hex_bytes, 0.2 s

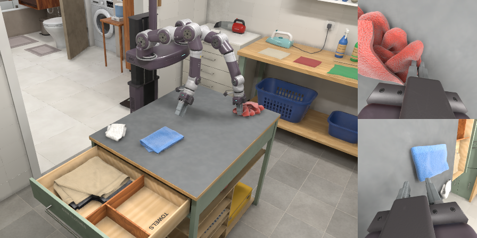R 45 963 1621, -35 82 -45, -50 -57 -65, 42. L 447 1051 1810, 18 98 -12, -57 1 -82, 8. Base. Camera 1911, 2 52 85, 100 -4 0

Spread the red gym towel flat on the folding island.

8008008008008008008C4800800800800800800F1F800800800
